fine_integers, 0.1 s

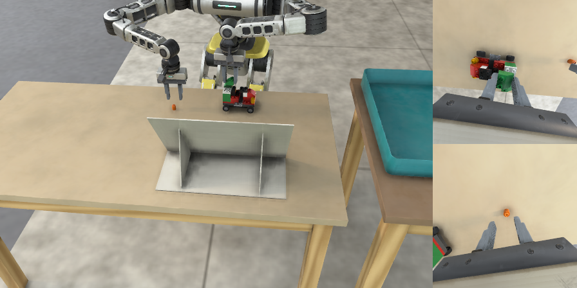R 390 -151 60, -1 0 -100, 16 -99 0, 39. L 337 66 134, -1 1 -100, 1 -100 -1, 31. Base. Camera 1622 380 948, -73 -21 -65, -26 97 -3
38975,-15090,6036,31311,2459,-126,3935,33654,6646,13440,-31329,-198,133,3065,0,0,0

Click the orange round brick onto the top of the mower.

39666,-15488,4736,31374,1364,10,3935,33747,5452,12941,-31354,-1396,10,2064,0,3,0
